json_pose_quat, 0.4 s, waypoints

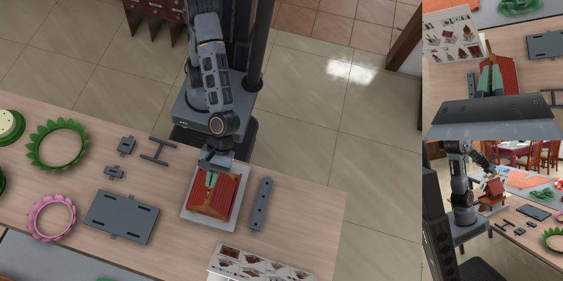R 464 162 1018, 68 2 -73, 3 -100 0, 5. Base. Camera 824 280 2065, -42 -14 -90, -31 95 0
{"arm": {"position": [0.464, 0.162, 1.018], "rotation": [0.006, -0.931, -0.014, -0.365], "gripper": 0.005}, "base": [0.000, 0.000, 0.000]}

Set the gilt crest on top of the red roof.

{"arm": {"position": [0.465, 0.163, 1.000], "rotation": [0.007, -0.931, -0.018, -0.365], "gripper": 0.000}}
